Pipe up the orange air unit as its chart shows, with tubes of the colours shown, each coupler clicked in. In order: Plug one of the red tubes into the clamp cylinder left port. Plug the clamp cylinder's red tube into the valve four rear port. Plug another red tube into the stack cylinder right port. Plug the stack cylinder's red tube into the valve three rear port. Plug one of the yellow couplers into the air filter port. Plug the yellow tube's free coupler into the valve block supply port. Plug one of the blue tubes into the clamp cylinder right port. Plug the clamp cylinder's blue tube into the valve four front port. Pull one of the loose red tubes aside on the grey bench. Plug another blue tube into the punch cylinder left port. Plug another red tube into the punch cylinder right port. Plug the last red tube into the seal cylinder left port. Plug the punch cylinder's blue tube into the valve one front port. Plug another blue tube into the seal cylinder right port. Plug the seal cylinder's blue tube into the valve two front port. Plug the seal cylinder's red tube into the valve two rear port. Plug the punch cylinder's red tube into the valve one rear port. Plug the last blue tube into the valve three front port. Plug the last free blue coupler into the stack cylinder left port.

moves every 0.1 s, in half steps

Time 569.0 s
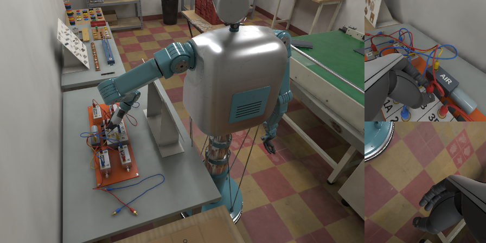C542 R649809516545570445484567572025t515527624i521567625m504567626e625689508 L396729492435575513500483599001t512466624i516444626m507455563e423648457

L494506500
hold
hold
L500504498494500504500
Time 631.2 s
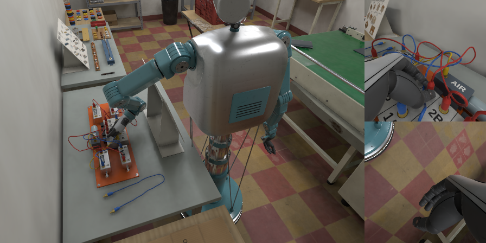C542 R649809516545570445484567572025t515527624i521567625m504567626e625689508 L399735483428569502504501600000t517462623i517440624m506455563e426655461

hold
hold
hold
hold
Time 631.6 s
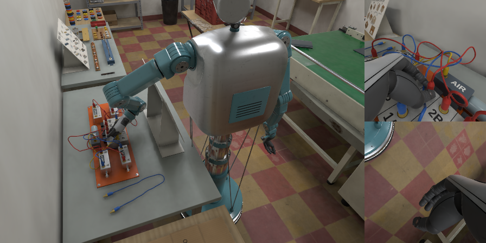C542 R649809516545570445484567572025t515527624i521567625m504567626e625689508 L399735483428569502504501600000t517462623i517440624m506455563e426655461

hold
hold
hold
hold
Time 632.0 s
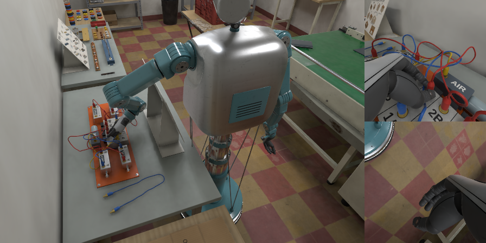C542 R649809516545570445484567572025t515527624i521567625m504567626e625689508 L399735483428569502504501600000t517462623i517440624m506455563e426655461

hold
hold
hold
hold
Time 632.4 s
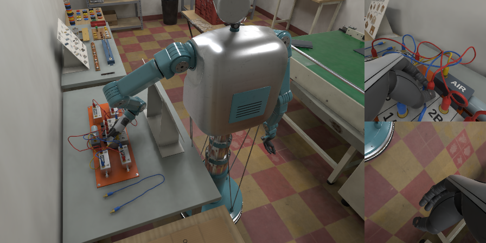C542 R649809516545570445484567572025t515527624i521567625m504567626e625689508 L399735483428569502504501600000t517462623i517440624m506455563e426655461

hold
hold
hold
hold
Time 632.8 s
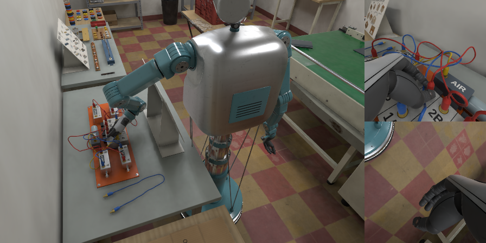C542 R649809516545570445484567572025t515527624i521567625m504567626e625689508 L399735483428569502504501600000t517462623i517440624m506455563e426655461

hold
hold
hold
hold
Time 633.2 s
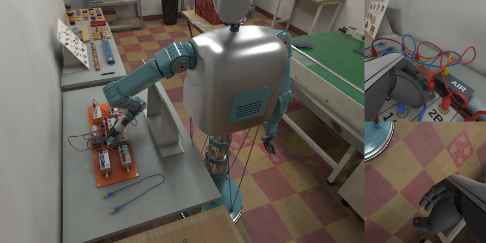C542 R649809516545570445484567572025t515527624i521567625m504567626e625689508 L399735483428569502504501600000t517462623i517440624m506455563e426655461

hold
hold
hold
hold
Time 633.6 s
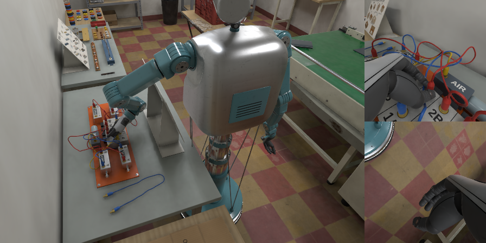C542 R649809516545570445484567572025t515527624i521567625m504567626e625689508 L399735483428569502504501600000t517462623i517440624m506455563e426655461

hold
hold
hold
hold
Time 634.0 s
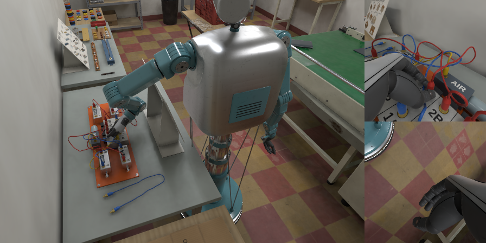C542 R649809516545570445484567572025t515527624i521567625m504567626e625689508 L399735483428569502504501600000t517462623i517440624m506455563e426655461

hold
hold
hold
hold
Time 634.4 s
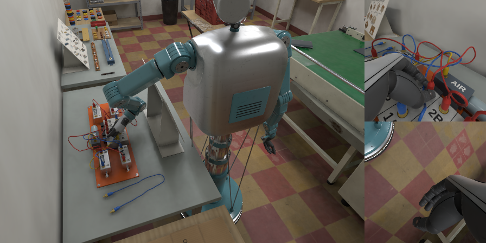C542 R649809516545570445484567572025t515527624i521567625m504567626e625689508 L399735483428569502504501600000t517462623i517440624m506455563e426655461

hold
hold
hold
hold
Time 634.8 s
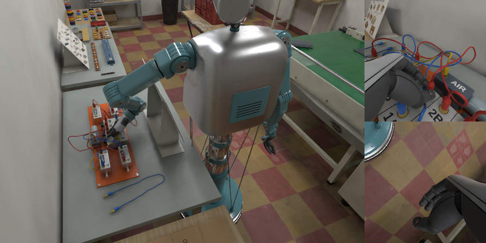C542 R649809516545570445484567572025t515527624i521567625m504567626e625689508 L399735483428569502504501600000t517462623i517440624m506455563e426655461

hold
hold
hold
hold
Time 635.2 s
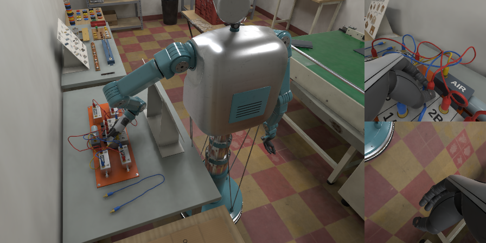C542 R649809516545570445484567572025t515527624i521567625m504567626e625689508 L399735483428569502504501600000t517462623i517440624m506455563e426655461

hold
hold
hold
hold
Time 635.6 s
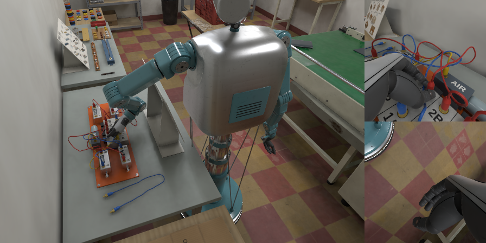C542 R649809516545570445484567572025t515527624i521567625m504567626e625689508 L399735483428569502504501600000t517462623i517440624m506455563e426655461

hold
hold
hold
hold
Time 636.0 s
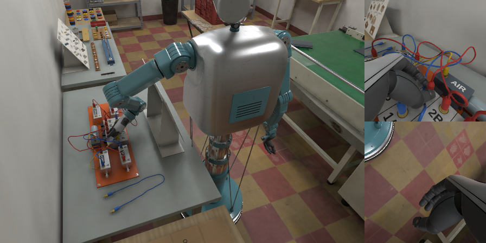C542 R649809516545570445484567572025t515527624i521567625m504567626e625689508 L399735483428569502504501600000t517462623i517440624m506455563e426655461

hold
hold
hold
hold
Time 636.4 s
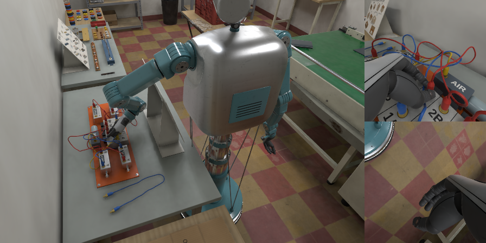C542 R649809516545570445484567572025t515527624i521567625m504567626e625689508 L399735483428569502504501600000t517462623i517440624m506455563e426655461

hold
hold
hold
hold
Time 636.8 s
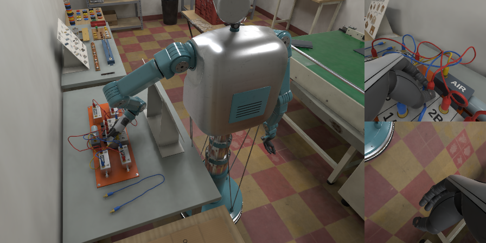C542 R649809516545570445484567572025t515527624i521567625m504567626e625689508 L399735483428569502504501600000t517462623i517440624m506455563e426655461

hold
hold
hold
hold
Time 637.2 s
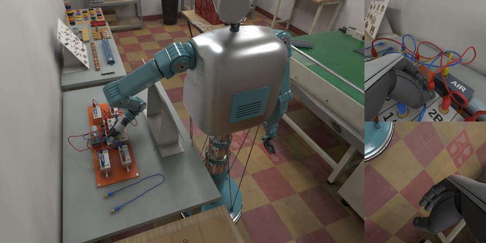C542 R649809516545570445484567572025t515527624i521567625m504567626e625689508 L399735483428569502504501600000t517462623i517440624m506455563e426655461

hold
hold
hold
hold
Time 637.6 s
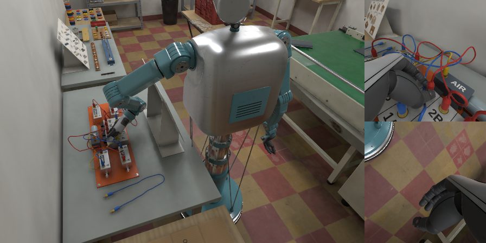C542 R649809516545570445484567572025t515527624i521567625m504567626e625689508 L399735483428569502504501600000t517462623i517440624m506455563e426655461

hold
hold
hold
hold
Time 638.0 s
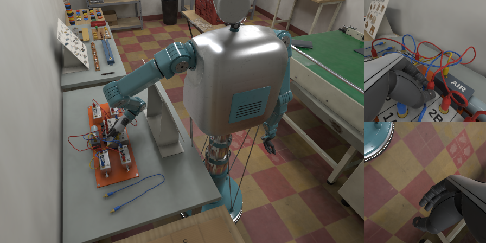C542 R649809516545570445484567572025t515527624i521567625m504567626e625689508 L399735483428569502504501600000t517462623i517440624m506455563e426655461

hold
hold
hold
hold
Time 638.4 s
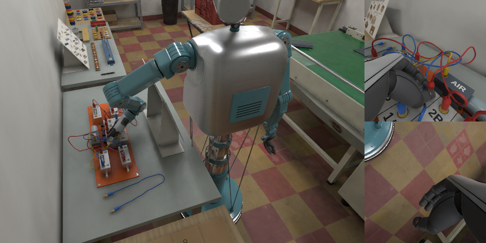C542 R649809516545570445484567572025t515527624i521567625m504567626e625689508 L399735483428569502504501600000t517462623i517440624m506455563e426655461

hold
hold
hold
hold
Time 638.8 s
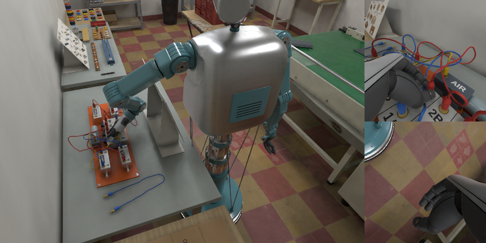C542 R649809516545570445484567572025t515527624i521567625m504567626e625689508 L399735483428569502504501600000t517462623i517440624m506455563e426655461

hold
hold
hold
hold
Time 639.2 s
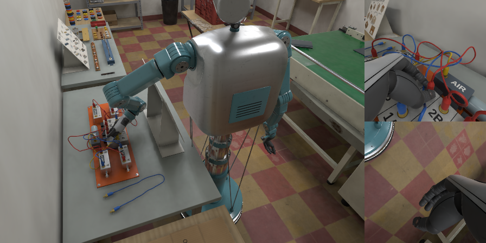C542 R649809516545570445484567572025t515527624i521567625m504567626e625689508 L399735483428569502504501600000t517462623i517440624m506455563e426655461

hold
hold
hold
hold
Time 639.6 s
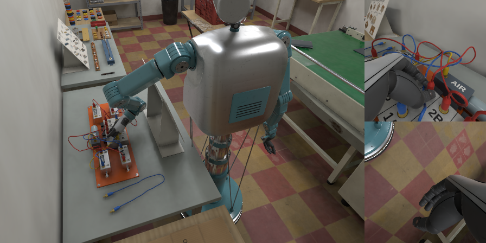C542 R649809516545570445484567572025t515527624i521567625m504567626e625689508 L399735483428569502504501600000t517462623i517440624m506455563e426655461

hold
hold
hold
hold
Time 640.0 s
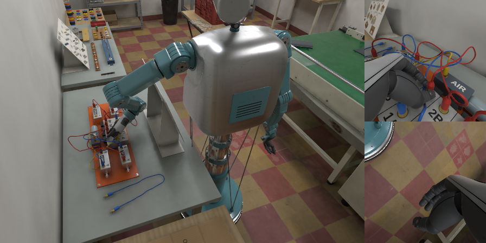C542 R649809516545570445484567572025t515527624i521567625m504567626e625689508 L399735483428569502504501600000t517462623i517440624m506455563e426655461

hold
hold
hold
hold
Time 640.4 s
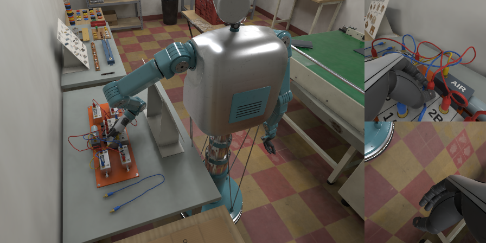C542 R649809516545570445484567572025t515527624i521567625m504567626e625689508 L399735483428569502504501600000t517462623i517440624m506455563e426655461

hold
hold
hold
hold
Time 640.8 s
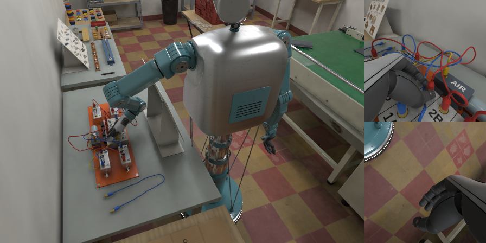C542 R649809516545570445484567572025t515527624i521567625m504567626e625689508 L399735483428569502504501600000t517462623i517440624m506455563e426655461

hold
hold
hold
hold
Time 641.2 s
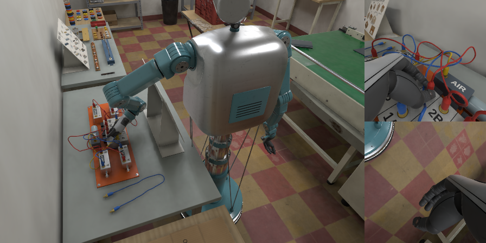C542 R649809516545570445484567572025t515527624i521567625m504567626e625689508 L399735483428569502504501600000t517462623i517440624m506455563e426655461

hold
hold
hold
hold
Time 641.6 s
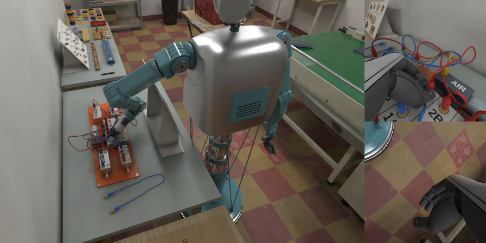C542 R649809516545570445484567572025t515527624i521567625m504567626e625689508 L399735483428569502504501600000t517462623i517440624m506455563e426655461

hold
hold
hold
hold
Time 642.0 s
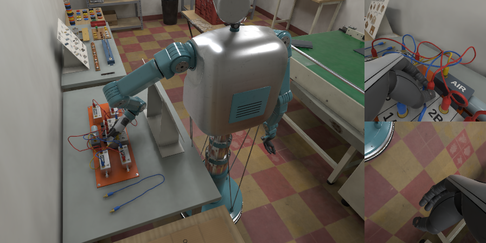C542 R649809516545570445484567572025t515527624i521567625m504567626e625689508 L399735483428569502504501600000t517462623i517440624m506455563e426655461

hold
hold
hold
hold
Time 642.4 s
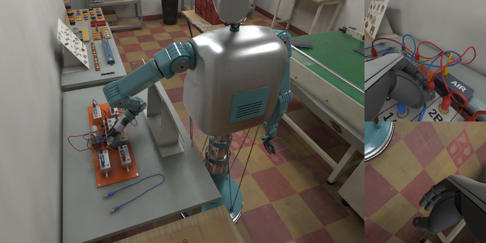C542 R649809516545570445484567572025t515527624i521567625m504567626e625689508 L399735483428569502504501600000t517462623i517440624m506455563e426655461

hold
hold
hold
hold
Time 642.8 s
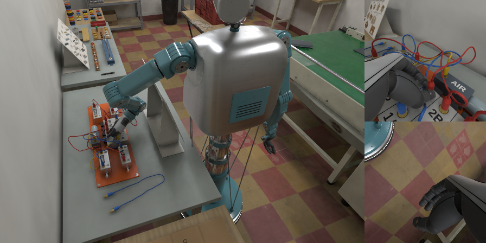C542 R649809516545570445484567572025t515527624i521567625m504567626e625689508 L399735483428569502504501600000t517462623i517440624m506455563e426655461

hold
hold
hold
hold
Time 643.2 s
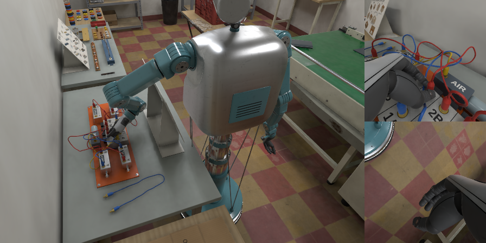C542 R649809516545570445484567572025t515527624i521567625m504567626e625689508 L399735483428569502504501600000t517462623i517440624m506455563e426655461

hold
hold
hold
hold
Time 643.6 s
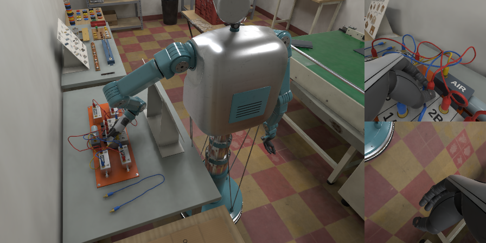C542 R649809516545570445484567572025t515527624i521567625m504567626e625689508 L399735483428569502504501600000t517462623i517440624m506455563e426655461

hold
hold
hold
hold
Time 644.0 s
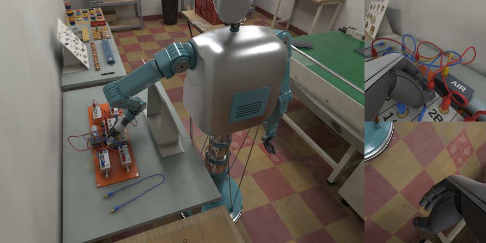C542 R649809516545570445484567572025t515527624i521567625m504567626e625689508 L399735483428569502504501600000t517462623i517440624m506455563e426655461

hold
hold
hold
hold
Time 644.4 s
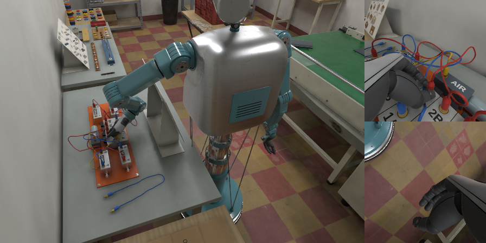C542 R649809516545570445484567572025t515527624i521567625m504567626e625689508 L399735483428569502504501600000t517462623i517440624m506455563e426655461

hold
hold
L502510504
L502504502
